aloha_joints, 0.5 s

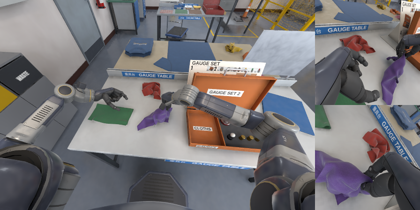R joints 31 68 -89 99 47 -63 37, 500 -10 82, 1 0 -100, 82 57 1, 0, tips 14 37 125, 25 48 125, 6 50 126, -10 43 56, -22 42 51. L joints 82 66 -88 92 117 -59 -2, 458 229 149, -20 -74 -65, -96 26 0, 42, tips 15 -8 124, 15 -86 125, 7 -44 74, -10 -40 66, -21 -39 59. Torso joints 552. Base. Head 5 52. Camera 108 8 606, 61 5 -79, 9 -100 0
[1.436, 1.157, -1.538, 1.613, 2.049, -1.036, -0.038, 0.43, 0.015, -0.008, 0.124, 0.015, -0.086, 0.125, 0.007, -0.044, 0.074, -0.010, -0.040, 0.066, -0.021, -0.039, 0.059, 0.541, 1.187, -1.555, 1.722, 0.812, -1.092, 0.642, 0.00, 0.014, 0.037, 0.125, 0.025, 0.048, 0.125, 0.006, 0.050, 0.126, -0.010, 0.043, 0.056, -0.022, 0.042, 0.051, 0.552, 0.000, 0.000, 0.000, 0.088, 0.908]

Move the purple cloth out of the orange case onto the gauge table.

[1.436, 1.157, -1.538, 1.613, 2.049, -1.036, -0.038, 0.43, 0.015, -0.008, 0.124, 0.015, -0.086, 0.125, 0.007, -0.044, 0.074, -0.010, -0.040, 0.066, -0.021, -0.039, 0.059, 0.567, 1.168, -1.569, 1.675, 0.829, -1.047, 0.582, 0.00, 0.020, 0.078, 0.104, 0.017, 0.030, 0.116, 0.004, 0.031, 0.115, -0.010, 0.043, 0.056, -0.022, 0.042, 0.051, 0.552, 0.000, 0.000, 0.000, 0.088, 0.908]
